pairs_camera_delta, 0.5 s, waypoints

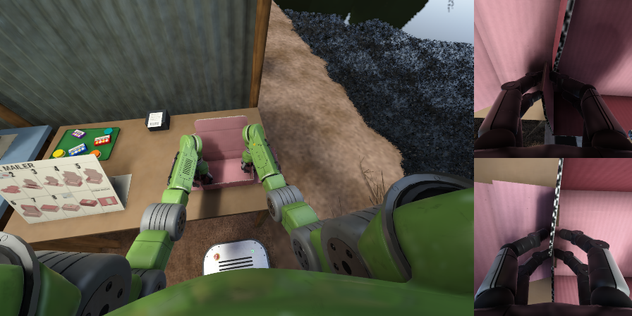R 73 53 898, 2 61 79, -98 15 -9, 15, tips 18 -14 146, 18 17 145, -18 7 145, -18 -8 145. L -175 120 853, 3 68 73, 98 -15 10, 0, tips 19 0 144, 18 -14 146, -18 -24 146, -18 24 146. Base. Camera 816, 0 -52 -85

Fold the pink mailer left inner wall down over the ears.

R: position x=+0 y=+1 z=+1 rotation rx=-0.1 ry=+0.0 rz=+0.0 grip=-15 thumb thumb_x=+0 thumb_y=+4 thumb_z=-1 index index_x=+0 index_y=-18 index_z=-5 middle middle_x=+0 middle_y=-13 middle_z=-7 ring ring_x=+0 ring_y=+12 ring_z=-6 | L: position x=+0 y=+4 z=+3 rotation rx=-0.3 ry=+0.1 rz=+0.0 thumb thumb_x=+1 thumb_y=-10 thumb_z=-6 index index_x=+0 index_y=+17 index_z=-6 middle middle_x=+0 middle_y=+0 middle_z=+0 ring ring_x=+0 ring_y=+0 ring_z=+0 | base forward=+0 left=+0 turn_left=+0.0
